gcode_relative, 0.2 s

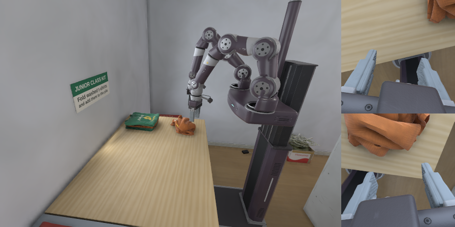R 377 -251 204, -1 0 -100, 34 -94 0, 71. L 355 -11 194, -1 1 -100, -46 -89 0, 66. Base. Camera 400 965 647, 10 -91 -40, -99 -12 2

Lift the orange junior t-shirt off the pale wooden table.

T1 G91 G1 X6.9 Y-8.8 Z-10.3 A0.0 B-0.4 C6.6 S65.0
T2 G91 G1 X-10.8 Y-18.7 Z-13.8 A-0.1 B0.4 C5.7 S62.6
